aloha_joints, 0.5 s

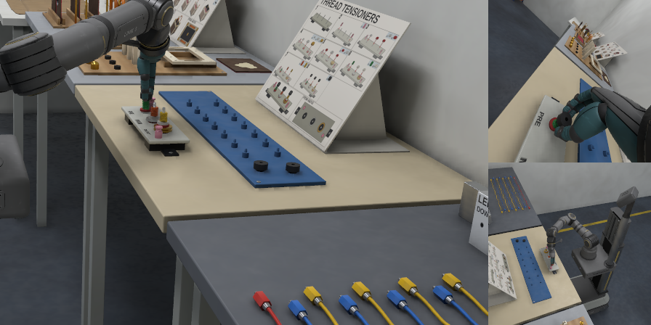R joints 72 74 108 113 -51 67 -29, 425 70 69, 0 0 -100, 31 95 0, 26, tips 13 20 105, 20 59 106, 5 59 106. Torso joints 438. Base. Camera 35 -1536 470, 34 89 -31, 94 -33 8
[1.259, 1.300, 1.887, 1.966, -0.892, 1.172, -0.505, 0.33, 0.013, 0.020, 0.105, 0.020, 0.059, 0.106, 0.005, 0.059, 0.106, 0.438, 0.000, 0.000, 0.000]

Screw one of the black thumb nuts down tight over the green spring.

[0.987, 1.426, 1.889, 1.661, -0.797, 1.587, -1.079, 0.07, 0.013, 0.027, 0.105, 0.020, 0.052, 0.106, 0.005, 0.052, 0.106, 0.439, 0.000, 0.000, 0.000]
